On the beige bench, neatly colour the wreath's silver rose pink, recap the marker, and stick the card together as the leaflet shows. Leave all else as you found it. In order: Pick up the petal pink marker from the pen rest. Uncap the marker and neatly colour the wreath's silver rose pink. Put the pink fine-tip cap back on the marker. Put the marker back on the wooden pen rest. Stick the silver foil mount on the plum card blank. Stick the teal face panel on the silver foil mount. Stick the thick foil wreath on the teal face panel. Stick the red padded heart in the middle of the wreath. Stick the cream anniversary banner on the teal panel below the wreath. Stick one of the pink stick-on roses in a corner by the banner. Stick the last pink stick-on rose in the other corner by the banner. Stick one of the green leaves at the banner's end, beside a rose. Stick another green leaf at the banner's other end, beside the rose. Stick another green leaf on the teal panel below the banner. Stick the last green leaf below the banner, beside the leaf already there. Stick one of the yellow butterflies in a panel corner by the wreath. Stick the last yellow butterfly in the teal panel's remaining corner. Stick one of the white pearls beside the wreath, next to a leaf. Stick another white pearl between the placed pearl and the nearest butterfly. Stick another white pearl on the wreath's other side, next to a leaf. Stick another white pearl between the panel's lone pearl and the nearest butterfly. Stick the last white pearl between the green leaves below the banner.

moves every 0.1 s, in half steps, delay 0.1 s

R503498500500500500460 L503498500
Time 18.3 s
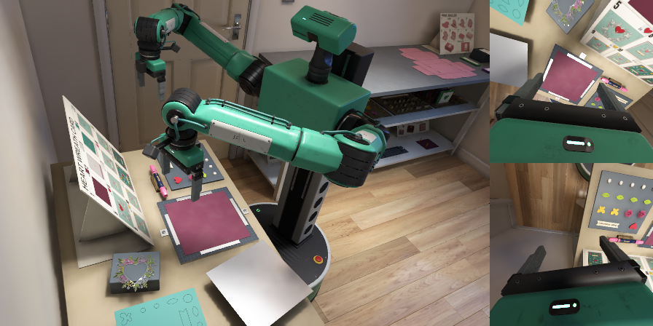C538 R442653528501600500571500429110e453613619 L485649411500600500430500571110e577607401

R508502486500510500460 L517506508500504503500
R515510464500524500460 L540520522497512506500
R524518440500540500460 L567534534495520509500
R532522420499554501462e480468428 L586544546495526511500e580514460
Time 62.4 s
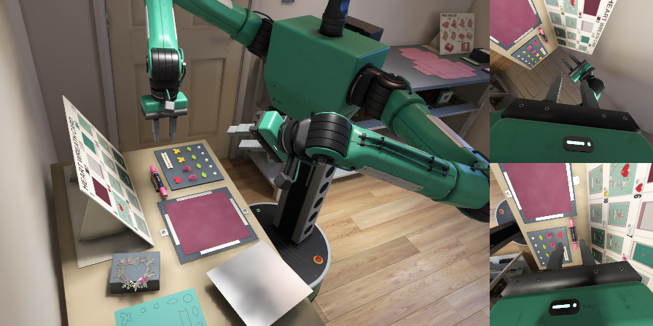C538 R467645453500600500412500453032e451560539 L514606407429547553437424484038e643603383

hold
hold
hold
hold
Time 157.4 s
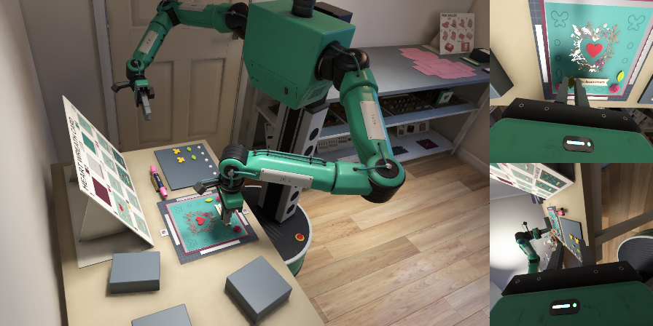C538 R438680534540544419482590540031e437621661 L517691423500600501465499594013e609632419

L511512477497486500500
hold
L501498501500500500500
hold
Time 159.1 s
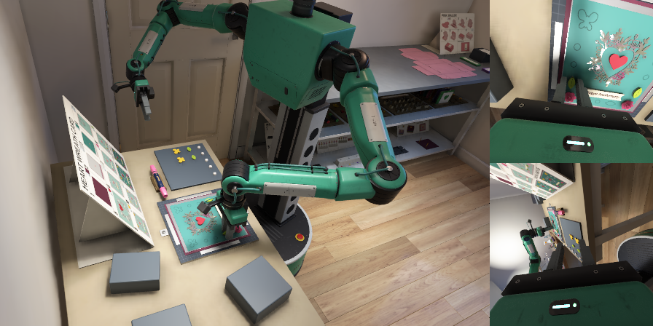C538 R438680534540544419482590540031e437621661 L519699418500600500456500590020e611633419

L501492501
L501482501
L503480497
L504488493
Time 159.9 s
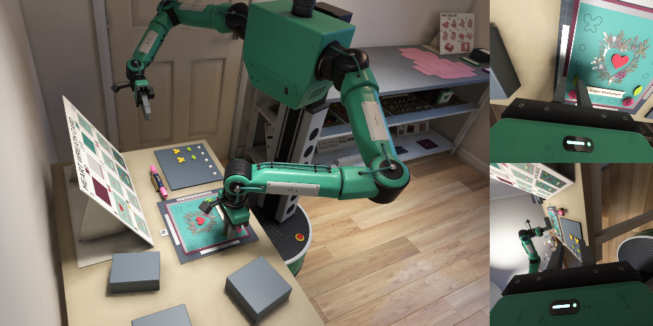C538 R438680534540544419482590540031e437621661 L520696415500600500456500590020e613632419

L503504497
L503506500
L501508501
L501506501
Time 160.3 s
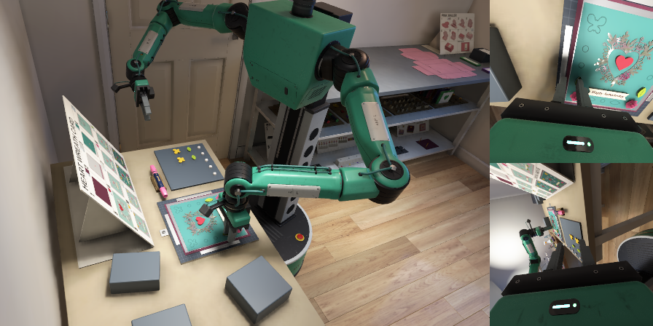C538 R438680534540544419482590540031e437621661 L520698415500600500456500590020e613632419

L501504501
hold
hold
L501488501
L500474506500504500500
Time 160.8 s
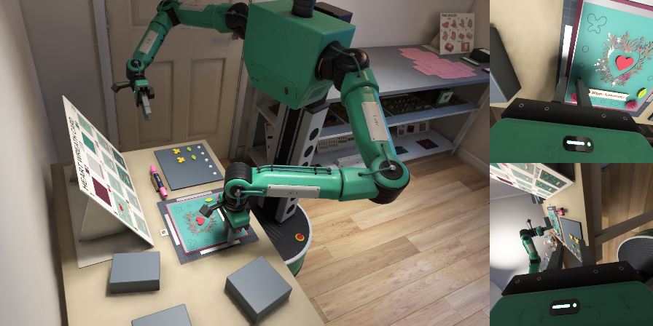C538 R438680534540544419482590540031e436621661 L520698415500600500456500590020e613633419

L490468531500516500500
L478472564500532500500
L465484593500546500500e456500497
L458494609500554500500
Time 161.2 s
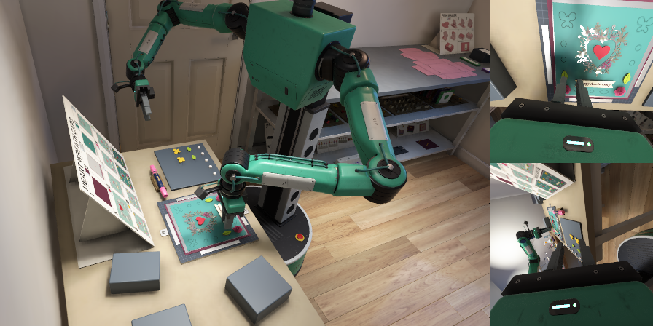C538 R438680534540544419482590540031e437621662 L517692424500600500472500596020e610632419

L454496616500558500500
L455498617500558500500
L457498616500558500500
L457496613500558500500e414508515
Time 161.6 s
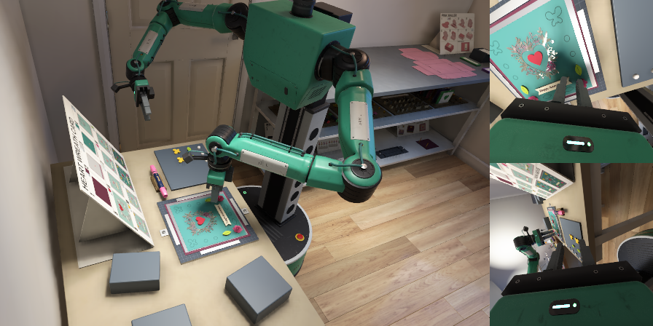C538 R438680534540544419482590540031e437621662 L506692450500600500516500599020e596634419

L455496615501556501500e410506520
L455496615501556501500
L458498614500558500500
L455498615500558500500
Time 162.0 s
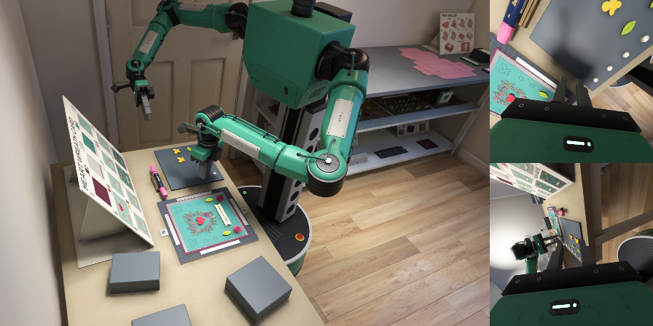C538 R438680534540544419482590540031e437621661 L496692475500600500557500582020e577636424

L457498613501556501500
L461498606501554501500
L470504582501542501500
L482512554500526500500
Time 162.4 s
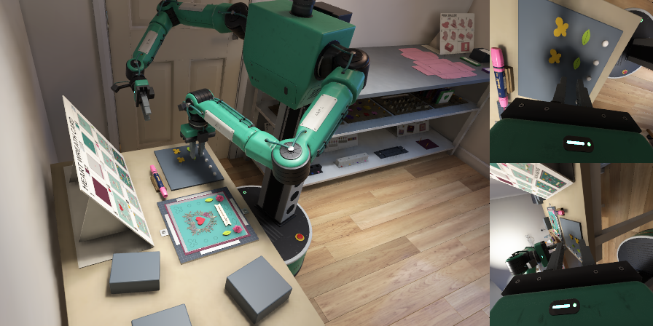C538 R438680534540544419482590540031e437621661 L486692499500600500585500552020e555638434

L494510527500512500500
L500502506501504501500
hold
hold
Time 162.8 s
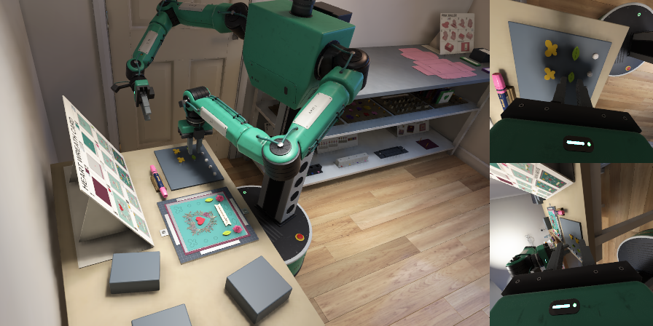C538 R438680534540544419482590540031e436621661 L484694504500600500590500544020e550639438

L501512501499500501504
L501524501e500506503
L501526499e500506503
L501522499
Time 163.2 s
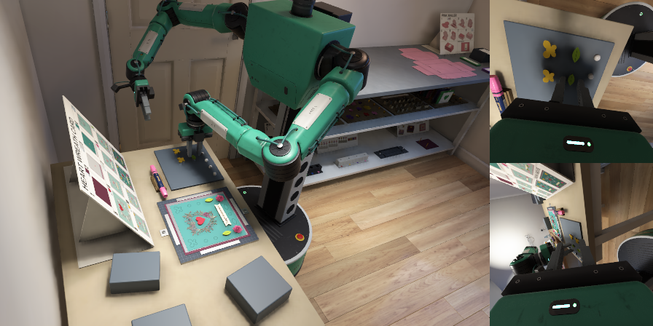C538 R438680534540544419482590540031e437621661 L484697504500600500590500544024e550640438

L503514500
hold
hold
L503498500500500500486
hold
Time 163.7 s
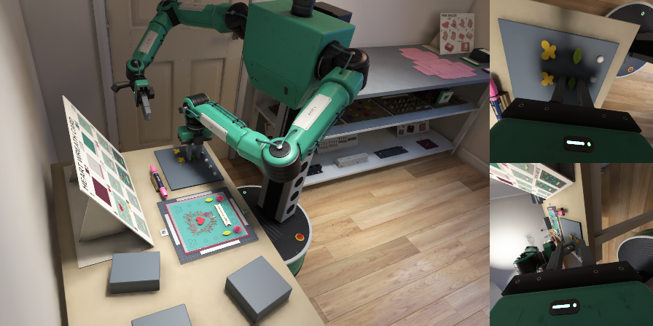C538 R438680534540544419482590540031e437621661 L484700504500600500590500544024e550641439

hold
hold
L503496500
L503482500500500500497
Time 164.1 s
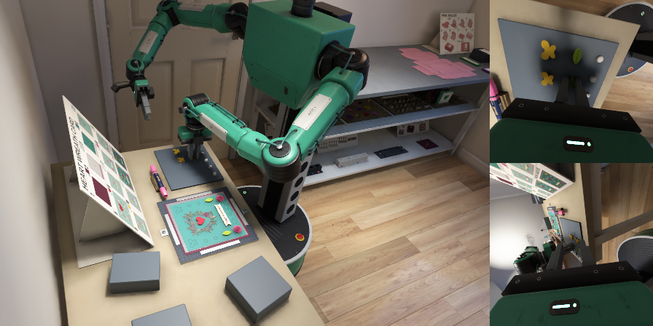C538 R438680534540544419482590540031e437621661 L484700504500600500590500544013e550641439

L506468497500500500497
L518462475500500503506
L531462450499500504500
L547476421497500506500
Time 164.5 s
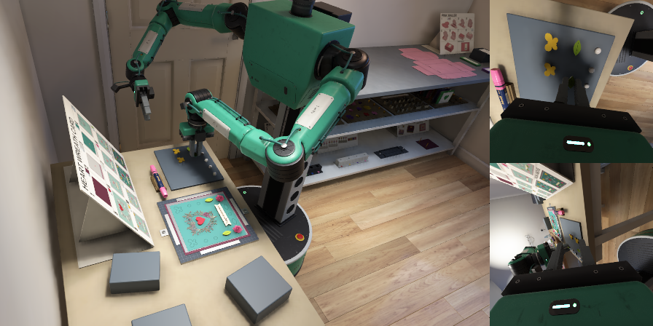C538 R438680534540544419482590540031e436621661 L486693500499600500590501544013e552638436

L561490401495500509500
L565496393496500510500
L563496395496500510500
L563498395495500509500e618472460
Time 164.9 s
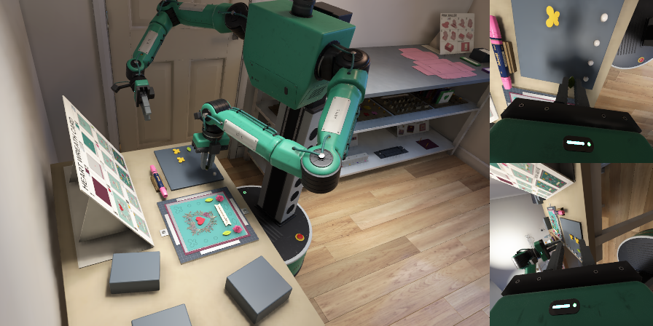C538 R438680534540544419482590540031e436621661 L499691478492600497589509544013e573634424

L562498396495500509500e617470470
L562496393495500509500e618472479
L561498401496500507500e616476488
L546510425497500506500e582486498
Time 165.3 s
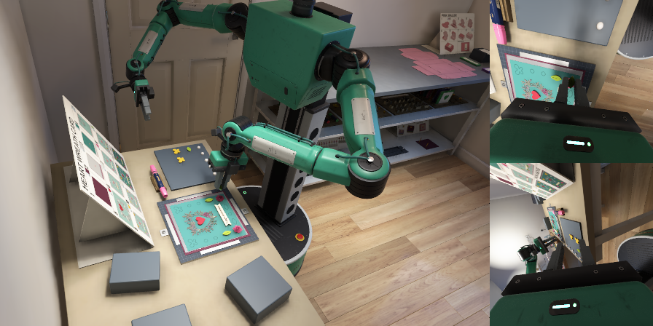C538 R438680534540544419482590540031e437621662 L512691455485599493589516544013e599628417

L530518454499500504500
L514514480
L504504496499500501500
hold
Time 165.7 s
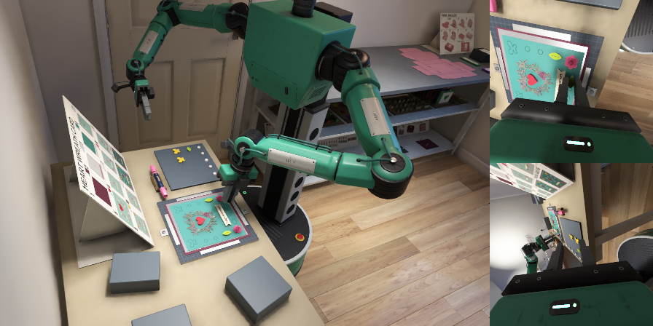C538 R438680534540544419482590540031e437621661 L517694446483598492588519543013e612626417

hold
L501512499
L501524499500498500500
L501524499
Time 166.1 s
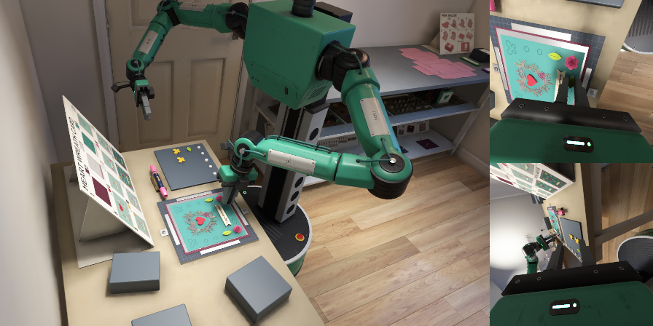C538 R438680534540544419482590540031e436621661 L517696446483598492588519543013e612627417

L503516500
L501508501
hold
hold
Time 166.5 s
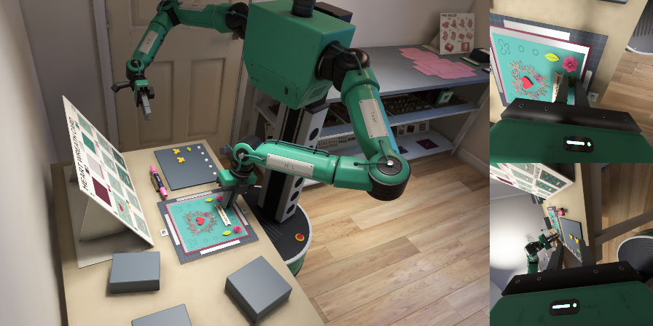C538 R438680534540544419482590540031e437621661 L517699446483598492588519544013e612628418

hold
L503500500500500500510
L503500500500500500505
hold
L501498501
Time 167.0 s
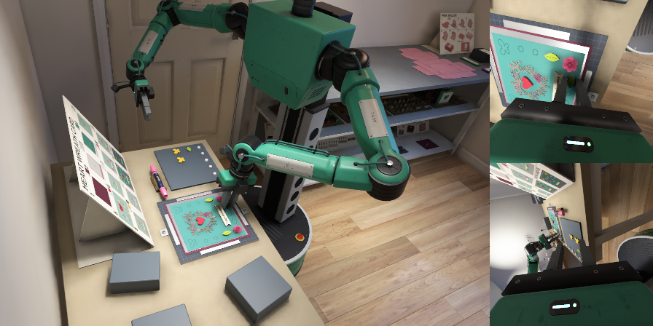C538 R438680534540544419482590540031e437621661 L517699446483598492588519544018e612628418

L503492503
L506482503
L507480501500500497500
L509488503504500493500
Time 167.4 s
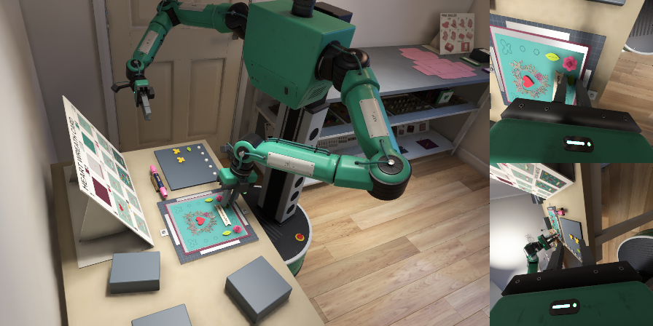C538 R438680534540544419482590540031e437621661 L518697446483598492588519544018e612628418

L510496504508500486500
L511500505511500477500
L511502505509500478500
L507504504507500487500
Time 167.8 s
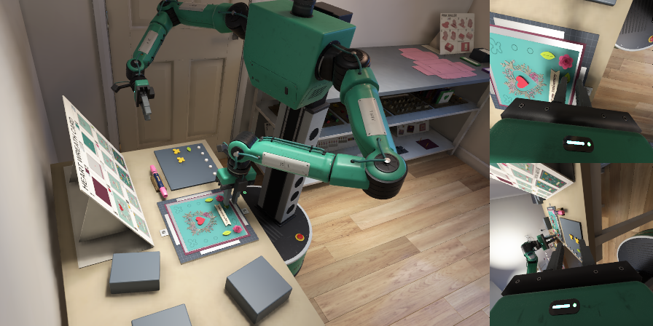C538 R438680534540544419482590540031e437621661 L519696447496600498589505545018e609627417

L504504501
L504506501
L503508500
L501506501
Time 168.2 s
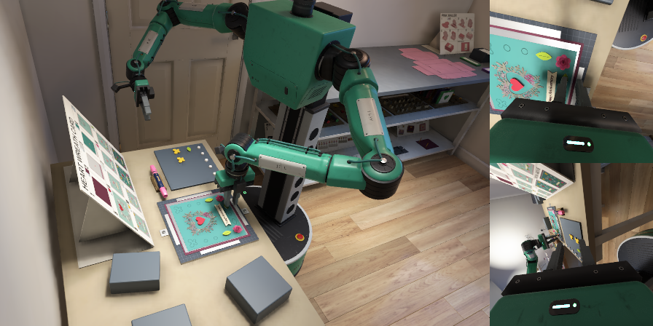C538 R438680534540544419482590540031e437621661 L520698447500600500589500545018e607627417

L501504501
hold
hold
L503486500
L500472506
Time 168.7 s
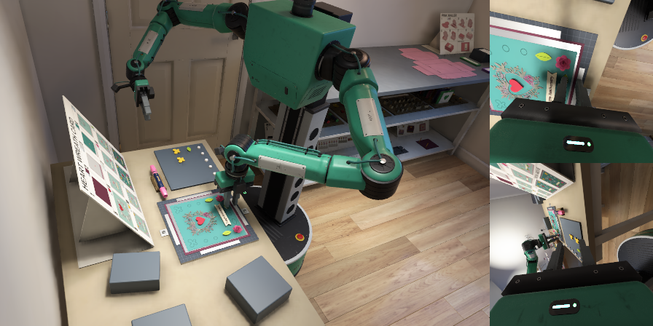C538 R438680534540544419482590540031e437621661 L520698447499600500589501545018e607628417

L485468527
L468472555e446498499
L452482581e415506505
L444494598
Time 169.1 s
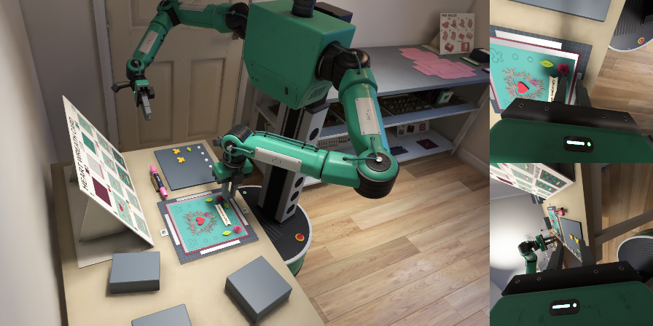C538 R438680534540544419482590540031e437621661 L516692453499600500589501545018e601627417

L440498605
L441498604
L439496605
L441498604e390514544
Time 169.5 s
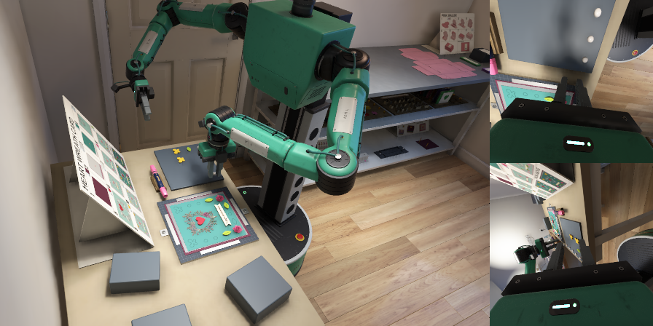C538 R438680534540544419482590540031e436621661 L503692476500600500589500545018e578632422

L439498602e394514551
L441496601e397514560
L442496599
L445498596
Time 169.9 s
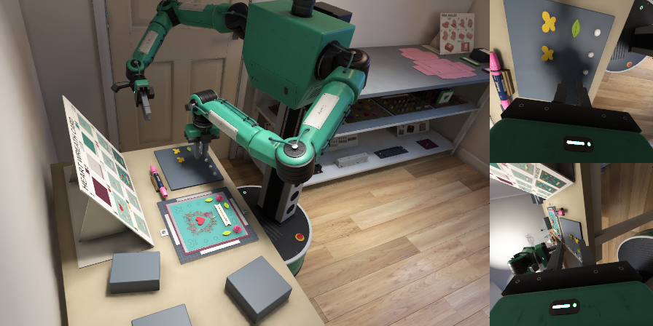C538 R438680534540544419482590540031e437621661 L489691499500600500589500545018e554635433

L458506573
L475512547
L489510520
hold
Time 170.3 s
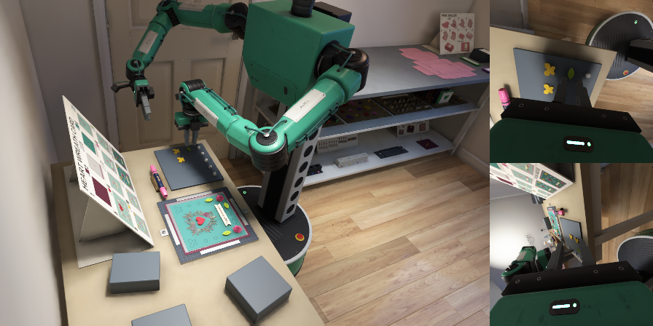C538 R438680534540544419482590540031e436621661 L479693515500600500589500545018e540638445

hold
L503498500
L501500501500502500506
L503512500
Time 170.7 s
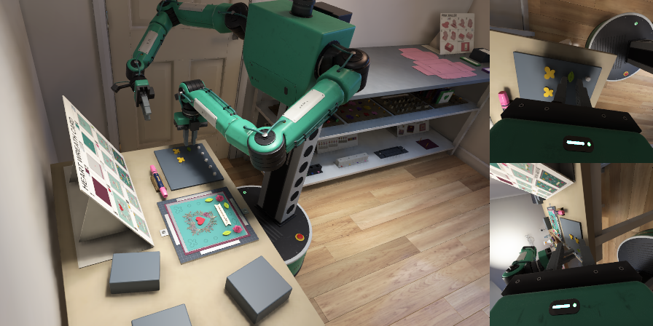C538 R438680534540544419482590540031e436621661 L478694516500600500589500545018e540638446

L503522497
L503526497
L503524500
L503512500
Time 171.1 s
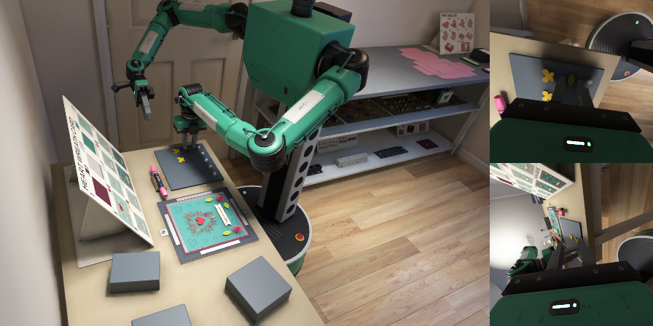C538 R438680534540544419482590540031e437621661 L478698516500600500590500544024e540640446

hold
hold
hold
L503498500500498500486
hold
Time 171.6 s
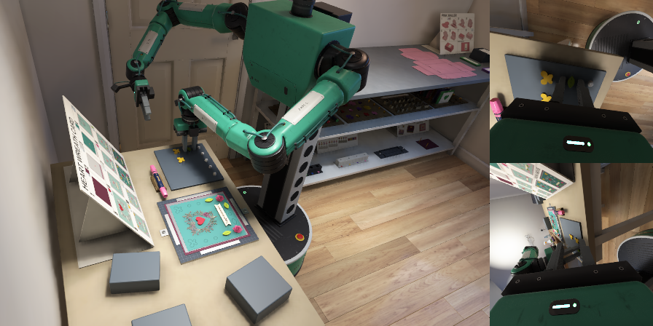C538 R438680534540544419482590540031e437621661 L478700515500600500590500544024e541641447

hold
hold
L501496501
L501484501500500500497
L504468496500500500497
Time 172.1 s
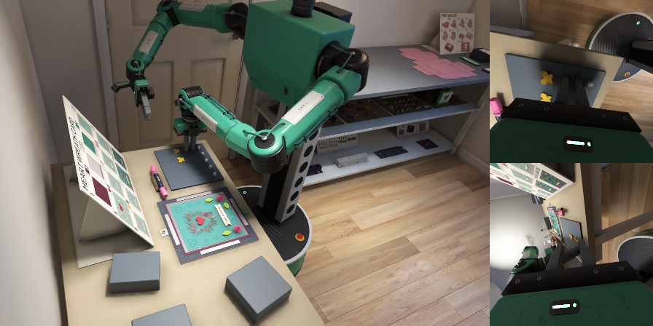C538 R438680534540544419482590540031e437621661 L478700516500600500589500545013e540641447

L518460473500500503506
L532462445499500504500
L548478416499500504500
L558490398497502506500
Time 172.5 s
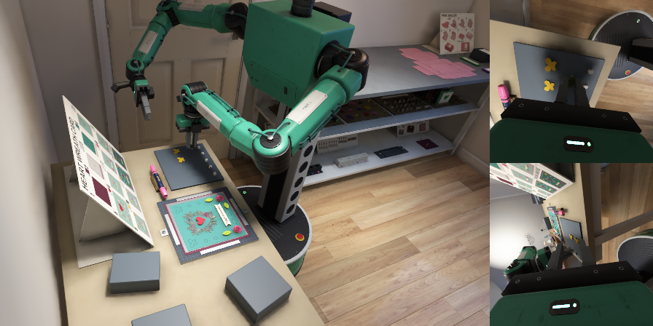C538 R438680534540544419482590540031e436621661 L481692510498600499589502545013e545637441

L562496391497500506500e600476432
L560498392497500506500
L560498392497500506500
L560498392495500506500
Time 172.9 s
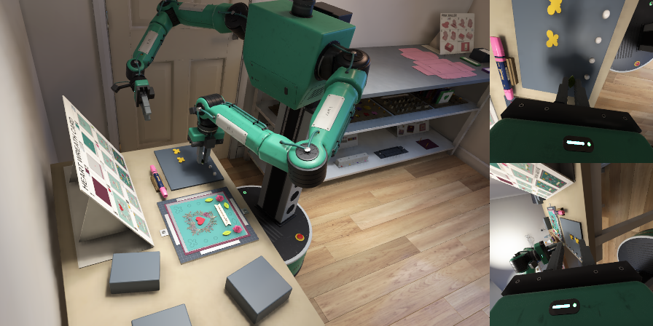C538 R438680534540544419482590540031e437621661 L494691486493600498589507544013e567633426

L562498391495500506500
L563498389496500507500
L562496391497500506500
L560498392497500506500e609470490
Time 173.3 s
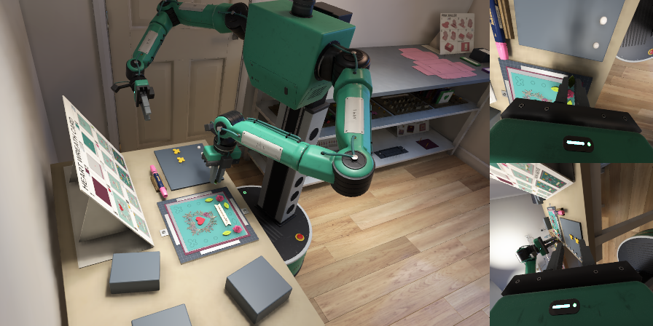C538 R438680534540544419482590540031e437621662 L507691462488599495589513544013e594628418

L560498392496500507500e605468497
L556500399496500507500
L546508422
L528518452499500501500
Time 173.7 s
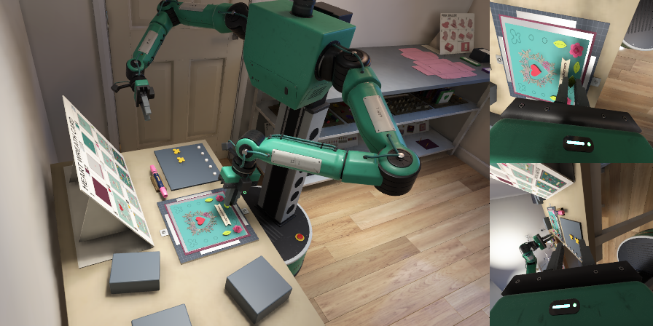C538 R438680534540544419482590540031e437621661 L520691438484598493588518543013e618622417

L512514478
hold
hold
L503498503
